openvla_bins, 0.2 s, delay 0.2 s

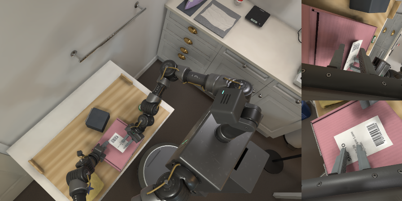R -153 255 1219, -61 69 39, -66 -72 23, 23. L -264 263 1177, 27 -31 91, 40 -83 -40, 33. Base. Camera 2136, 11 -41 -91

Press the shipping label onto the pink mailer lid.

121 136 117 128 128 128 54 119 135 104 128 128 128 77 128 128 128
